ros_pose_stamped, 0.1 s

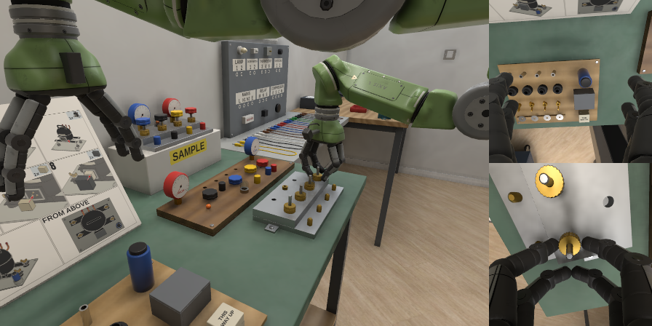R 404 -222 28, 0 0 -100, 99 -16 0, 24, tips 18 -20 146, 18 20 146, -18 8 141, -18 -7 141. L 529 323 193, 0 0 -100, 0 -100 0, 126, tips 18 74 147, 18 -74 147, -18 -74 147, -18 74 147. Base. Camera 156 473 323, 55 -76 -35, -81 -59 0
right_pose: {position: {x: 0.4042, y: -0.2220, z: 0.0278}, orientation: {x: 0.762, y: 0.647, z: -0.001, w: 0.002}}
right_gripper: {position: 0.0245}
right_thumb: {thumb_x: 0.0175, thumb_y: -0.0201, thumb_z: 0.1457}
right_index: {index_x: 0.0184, index_y: 0.0204, index_z: 0.1457}
right_middle: {middle_x: -0.0184, middle_y: 0.0081, middle_z: 0.1412}
right_ring: {ring_x: -0.0184, ring_y: -0.0069, ring_z: 0.1409}
left_pose: {position: {x: 0.5289, y: 0.3232, z: 0.1934}, orientation: {x: -1.000, y: 0.000, z: 0.001, w: 0.000}}
left_gripper: {position: 0.1261}
left_thumb: {thumb_x: 0.0184, thumb_y: 0.0740, thumb_z: 0.1466}
left_index: {index_x: 0.0184, index_y: -0.0741, index_z: 0.1465}
left_middle: {middle_x: -0.0184, middle_y: -0.0741, middle_z: 0.1465}
left_ring: {ring_x: -0.0184, ring_y: 0.0741, ring_z: 0.1465}
base: {forward: 0.0000, left: 0.0000, turn_left: 0.000}

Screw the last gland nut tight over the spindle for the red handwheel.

right_pose: {position: {x: 0.4043, y: -0.2220, z: 0.0277}, orientation: {x: 0.762, y: 0.647, z: -0.001, w: 0.002}}
right_gripper: {position: 0.0340}
right_thumb: {thumb_x: 0.0185, thumb_y: -0.0260, thumb_z: 0.1458}
right_index: {index_x: 0.0184, index_y: 0.0244, index_z: 0.1457}
right_middle: {middle_x: -0.0184, middle_y: 0.0211, middle_z: 0.1452}
right_ring: {ring_x: -0.0184, ring_y: -0.0209, ring_z: 0.1449}
left_pose: {position: {x: 0.5290, y: 0.3231, z: 0.1935}, orientation: {x: -1.000, y: 0.000, z: 0.000, w: 0.000}}
base: {forward: -0.0001, left: 0.0000, turn_left: 0.000}
